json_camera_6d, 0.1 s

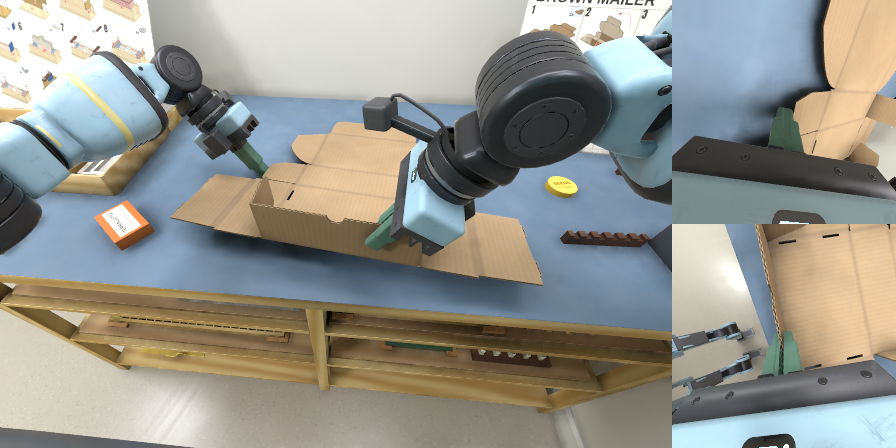R 52 16 364, -41 49 77, 23 -76 61, 3. L -146 -106 578, 56 63 54, 80 -25 -54, 0. Base. Camera 1267, 0 -66 -75
{"right": {"position": [0.052, 0.016, 0.364], "rotation": [-0.882, -0.426, -0.202, 0.227, -0.759, 0.610], "gripper": 0.003}, "left": {"position": [-0.146, -0.106, 0.578], "rotation": [0.208, -0.736, 0.645, 0.803, -0.248, -0.542], "gripper": 0.000}, "base": [0.000, 0.000, 0.000]}

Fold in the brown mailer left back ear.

{"right": {"position": [0.051, 0.020, 0.368], "rotation": [-0.881, -0.426, -0.205, 0.225, -0.759, 0.610], "gripper": 0.000}, "left": {"position": [-0.145, -0.106, 0.577], "rotation": [0.209, -0.736, 0.644, 0.802, -0.248, -0.544], "gripper": 0.000}, "base": [0.000, 0.000, 0.000]}
